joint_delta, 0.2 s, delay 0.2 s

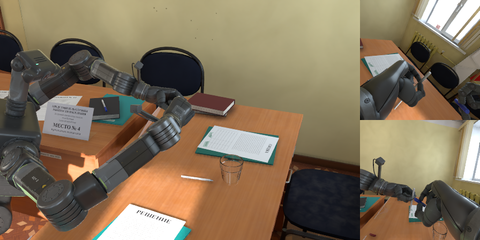R joints -34 105 75 87 -22 49 157, 574 -308 313, 18 78 -60, 74 29 60, 0, tips 17 36 106, 19 56 108, 7 45 64, -10 43 56, -22 41 51. L joints 136 1 -96 79 58 -45 142, 631 -236 279, 22 -88 -42, -97 -25 2, 0, tips 18 -36 106, 19 -53 108, 7 -45 63, -10 -43 56, -22 -42 51. Torso joints 90. Camera 161 -1347 865, 35 82 -46, 92 -40 -1

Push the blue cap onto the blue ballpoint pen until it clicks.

R430495532530682385427500t500504498i500496497m500500500r500500500l501500501 L453474488473336587470501t502492496i501508495m500500500r500500500l501501501
